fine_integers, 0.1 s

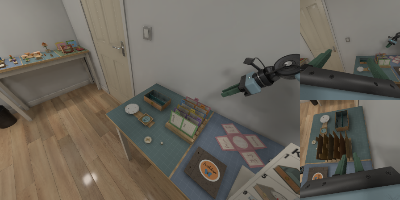R 610 -345 233, 35 50 -79, 83 -56 1, 21. L 339 433 551, 87 -48 -7, -47 -79 -39, 110. Base. Head 2 41. Camera 184 3 550, 75 3 -66, 4 -100 0
60960,-34544,23286,-24002,-12794,-8259,2063,33898,43253,55054,20163,-9828,20961,11000,0,0,0,384,7211

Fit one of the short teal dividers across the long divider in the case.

60928,-34536,23334,-24002,-12794,-8267,2063,33821,43247,55079,20168,-9828,20966,11000,-2934,-3047,-176,384,7210
